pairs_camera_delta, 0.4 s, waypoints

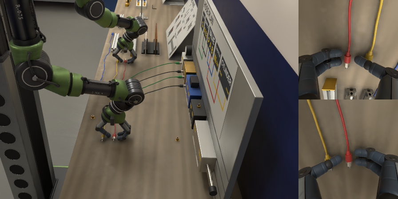R -141 152 1200, -5 81 58, 100 4 2, 25, tips 0 -21 129, 12 20 130, -12 21 131. L -138 -211 1711, -6 81 58, -100 -5 -3, 24, tips 0 21 129, 12 -20 131, -12 -20 131. Base. Camera 826, 5 -81 -58

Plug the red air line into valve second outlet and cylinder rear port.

R: position x=+1 y=+0 z=+1 rotation rx=+0.1 ry=+0.1 rz=-0.1 grip=-9 thumb thumb_x=+0 thumb_y=+4 thumb_z=+1 index index_x=+0 index_y=-5 index_z=+0 middle middle_x=+0 middle_y=-5 middle_z=+0 | L: position x=+1 y=+1 z=+0 rotation rx=+0.0 ry=+0.0 rz=+0.0 grip=-9 thumb thumb_x=+0 thumb_y=-4 thumb_z=+1 index index_x=+0 index_y=+5 index_z=+0 middle middle_x=+0 middle_y=+5 middle_z=+0 | base forward=+0 left=+0 turn_left=+0.0
